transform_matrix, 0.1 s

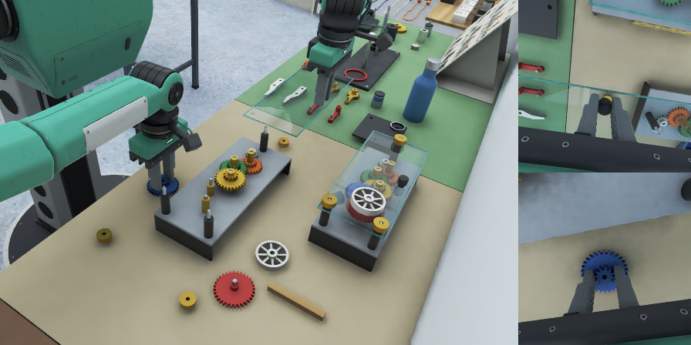R 388 -103 21, 0 0 -100, 0 -100 0, 25. L 578 184 150, 0 0 -100, 0 -100 0, 17. Base. Camera 843 -570 605, -35 67 -65, 85 52 9
right matrix: 1.000 0.001 -0.005 0.388 0.000 -1.000 -0.002 -0.103 -0.005 0.002 -1.000 0.021; gripper: 0.025
left matrix: 1.000 0.005 0.000 0.578 0.005 -1.000 -0.001 0.184 0.000 0.001 -1.000 0.150; gripper: 0.017
base: 0.000 0.000 0.000

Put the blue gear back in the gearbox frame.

right matrix: 1.000 0.001 -0.003 0.388 0.001 -1.000 -0.001 -0.103 -0.003 0.001 -1.000 0.024; gripper: 0.000
left matrix: 1.000 0.005 -0.002 0.578 0.005 -1.000 -0.001 0.184 -0.002 0.001 -1.000 0.150; gripper: 0.000
